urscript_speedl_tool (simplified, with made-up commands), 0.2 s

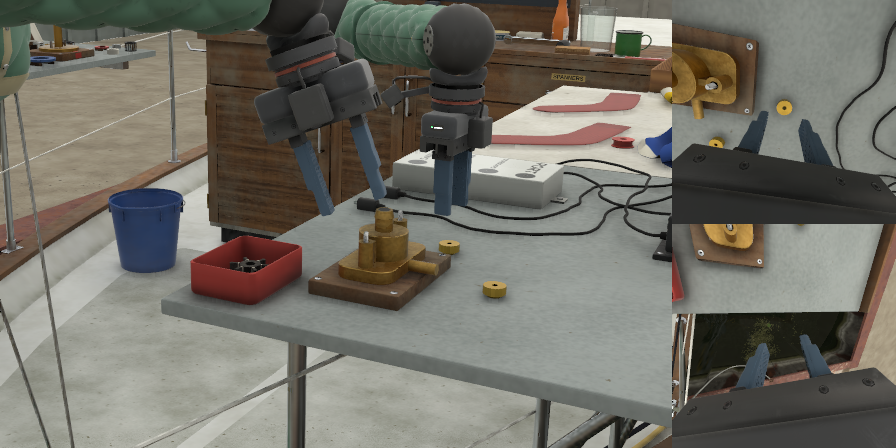R 19 261 953, 35 93 -12, 92 -36 -16, 44. L 156 351 1259, 0 100 0, 50 0 87, 44. Camera 424, 0 29 96, 100 -2 0

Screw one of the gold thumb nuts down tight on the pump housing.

right: speedl(in_tool([0.000, 0.000, 0.000, 0.00, 0.00, 0.00]), a=5)
right: rq_move(152)
left: speedl(in_tool([0.003, 0.002, 0.101, 0.00, 0.00, 0.00]), a=5)
left: rq_move(154)
